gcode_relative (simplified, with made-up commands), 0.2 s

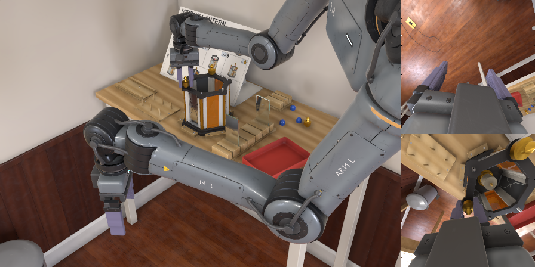R 418 -614 178, 0 0 -100, -99 -12 0, 26. L 496 63 247, 0 0 -100, 0 -100 0, 94. Base. Camera 281 712 917, 6 -81 -58, -100 -5 -3

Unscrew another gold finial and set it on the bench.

T1 G91 G1 X0.3 Y0.7 Z0.1 A0.1 B0.0 C25.5 S0.0
